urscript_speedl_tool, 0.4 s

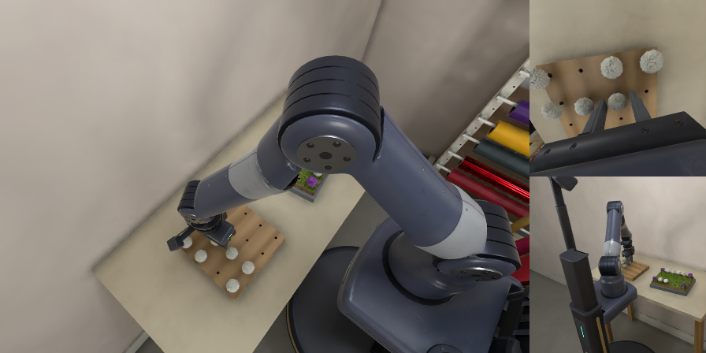R -131 713 239, -1 100 0, -85 -1 52, 41. Base. Camera 770, -1 86 52, 100 1 0

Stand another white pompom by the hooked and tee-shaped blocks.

speedl(in_tool([0.001, -0.001, 0.000, 0.00, 0.00, 0.00]), a=5)
rq_move(206)
set_base([0.000, 0.000, 0.000])
